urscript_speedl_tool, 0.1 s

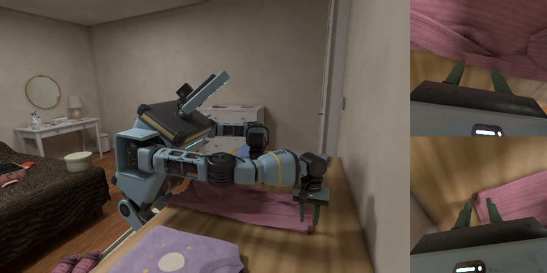R 352 496 722, 0 100 -1, -90 1 43, 34. L 231 485 1035, 1 100 0, -90 1 43, 59. Base. Camera 1333, -1 24 97, 100 4 0

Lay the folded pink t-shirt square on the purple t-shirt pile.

speedl(in_tool([0.000, 0.000, 0.000, 0.00, 0.00, 0.00]), a=5) # right
rq_move(175) # right
speedl(in_tool([0.001, -0.010, -0.003, 0.00, 0.00, 0.00]), a=5) # left
rq_move(118) # left
set_base([0.000, 0.000, 0.00])
